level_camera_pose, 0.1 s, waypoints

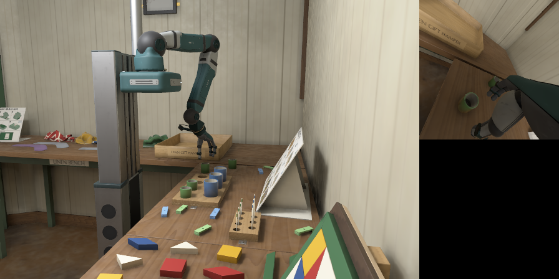R -19 356 1581, 0 100 0, 68 0 73, 69, tips 15 5 124, 21 88 125, 4 88 125. Base. Camera 456, 0 17 99, 100 0 0
R495589645500600500568500573069t500500500i500500500m500500500 B500500500

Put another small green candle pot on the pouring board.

R495594655500600500563500578069 B501500500
